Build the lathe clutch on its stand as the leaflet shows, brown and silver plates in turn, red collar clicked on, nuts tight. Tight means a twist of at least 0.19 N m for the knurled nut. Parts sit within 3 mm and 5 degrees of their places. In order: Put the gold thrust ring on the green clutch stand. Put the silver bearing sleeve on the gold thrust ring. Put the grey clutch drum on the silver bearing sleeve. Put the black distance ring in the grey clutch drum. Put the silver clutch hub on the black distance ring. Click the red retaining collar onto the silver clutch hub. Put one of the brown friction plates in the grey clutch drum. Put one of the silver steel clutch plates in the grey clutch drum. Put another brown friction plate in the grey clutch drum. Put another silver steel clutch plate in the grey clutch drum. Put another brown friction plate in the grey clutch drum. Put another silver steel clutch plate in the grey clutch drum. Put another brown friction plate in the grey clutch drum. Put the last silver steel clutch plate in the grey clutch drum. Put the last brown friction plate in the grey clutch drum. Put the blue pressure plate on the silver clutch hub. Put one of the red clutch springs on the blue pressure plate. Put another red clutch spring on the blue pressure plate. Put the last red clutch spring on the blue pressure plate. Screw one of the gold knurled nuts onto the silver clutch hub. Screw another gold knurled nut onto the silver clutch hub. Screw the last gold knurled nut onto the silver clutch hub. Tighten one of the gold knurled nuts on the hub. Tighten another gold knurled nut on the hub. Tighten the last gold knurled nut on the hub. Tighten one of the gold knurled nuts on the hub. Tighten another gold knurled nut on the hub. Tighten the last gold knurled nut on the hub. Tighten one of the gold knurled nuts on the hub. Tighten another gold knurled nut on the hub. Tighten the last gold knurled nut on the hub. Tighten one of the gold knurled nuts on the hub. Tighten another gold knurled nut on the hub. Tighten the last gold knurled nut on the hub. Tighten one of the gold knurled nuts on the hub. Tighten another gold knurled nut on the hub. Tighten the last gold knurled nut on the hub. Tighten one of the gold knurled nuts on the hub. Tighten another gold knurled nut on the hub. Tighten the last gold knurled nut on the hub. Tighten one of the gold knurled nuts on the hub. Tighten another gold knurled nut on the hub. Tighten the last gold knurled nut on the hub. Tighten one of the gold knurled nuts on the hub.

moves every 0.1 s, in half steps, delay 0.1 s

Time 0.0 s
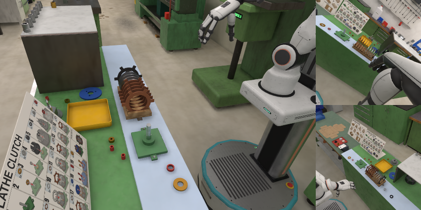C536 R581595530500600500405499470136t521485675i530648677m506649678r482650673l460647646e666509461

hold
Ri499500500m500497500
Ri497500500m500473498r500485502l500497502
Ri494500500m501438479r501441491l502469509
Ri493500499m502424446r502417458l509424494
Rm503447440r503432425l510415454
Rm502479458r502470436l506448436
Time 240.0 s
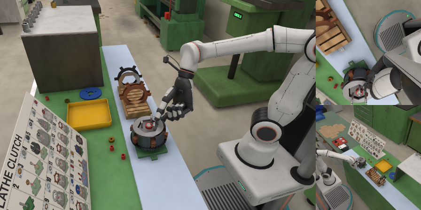C536 R505639418436540435541590516000t520556676i523578678m509564589r486561579l469560572e627556412

R509500507t501498500i499504500
R512500511i499505500
R513500513i499506500
R513500513
R516496516i499504501
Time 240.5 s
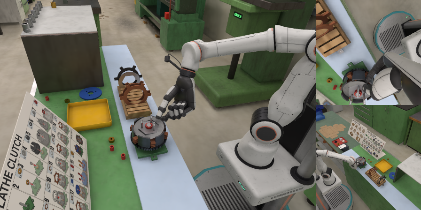C536 R507639420436541435541590516000t521553676i523581677m509564589r486561579l469560572e628556411

R517494518r501500500l499500500
R510494509t500499500m500500501r501500501l499500501
Rt500497500i500499500m500500503r500500504l500499502
R500500500t500497501m500498510r499499506l502497507
Ri500499500m500499507r499497510l502497509
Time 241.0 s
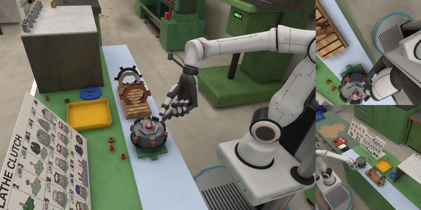C536 R510638423436541435541590516000t521552676i522584678m509563590r487561581l468559573e629556410

Rt501499501m500499510l501499505
R502494506502500499500t501499500m499500507r500499503l500500504
R506490511504498501500m499500507r500500503
R505482521511494502500
R502476529520490504500l501499502
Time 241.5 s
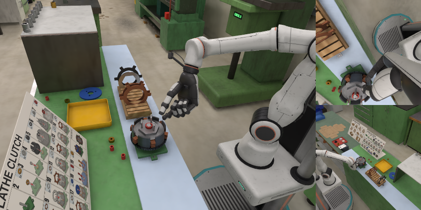C536 R511637424436542435541590518001t521550676i522583678m509562604r486558591l469557582e630556409

R492470537532486506500r500499502
R485468541542482506500
R479466543547478507500
R477466544549476508500
R475466545550476510500
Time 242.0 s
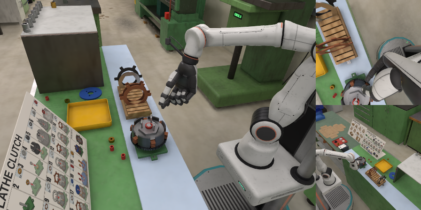C536 R509630435443558442531580551002t521550676i523583678m509562605r486557594l470556584e632556410

R477468544550478510500
R477470544552478510500
R476472542552478510500
R475472545552476510500
R477476544550476510500
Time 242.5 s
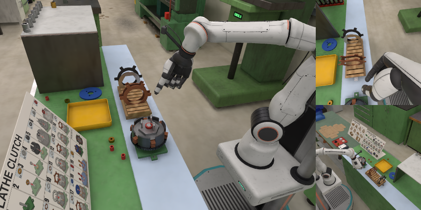C536 R503623449449578463509548587002t521550676i523583678m509562605r486557594l470556584e635557411

R477480544549478508500
R478484546549478508500
R475494545545478508500
R476504540542480506500
R476514529532486506500
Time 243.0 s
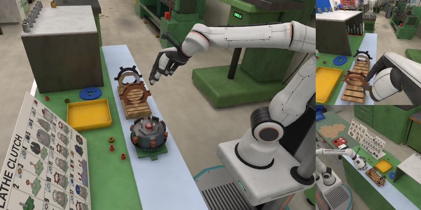C536 R497618463450586489485504599002t521550676i523583678m509562605r486557594l470556584e637558411

R479520518521492505500
R484522510
R488518502503500503500
hold
hold
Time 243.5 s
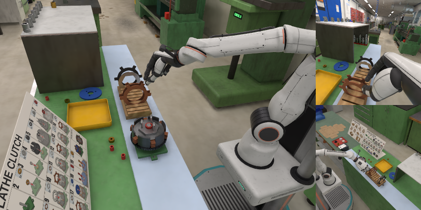C536 R491623468448585499478487597002t521550676i523583678m509562605r486557594l470556584e634557412

R502500499
hold
R498502501t500499500i500502500
R494506500
R492510501t500499500
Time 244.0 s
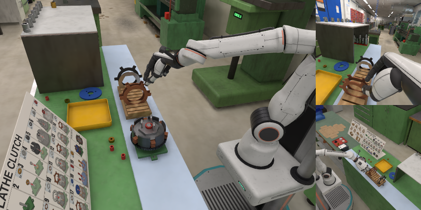C536 R491623468447585500478487597002t521549676i523584678m509562605r486557594l470556584e634557412

R490514501
R492516501
R491514499
R494512500
R496508499
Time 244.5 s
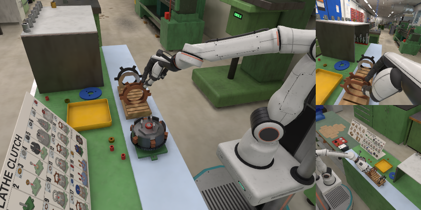C536 R488627468447585500478487597003t521548676i523584678m509562606r486557594l470556584e631556413

R498504501t500502500i499499500
R499500503t500504500i500497500
R499500504t500504500
R499498504t500504500i500497500
Rt500504500i500497500
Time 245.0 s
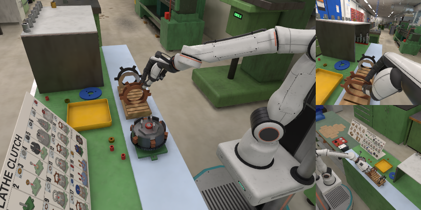C536 R488628469447585500478487597000t521552676i523582678m508562606r486557594l470556584e629556414

Rt500504500
Rt500504500i500497500
Rt500504500i500497500
Rt500505498i501495498r500500499
Rt502517493i503482493m500500496r500500496l500500497
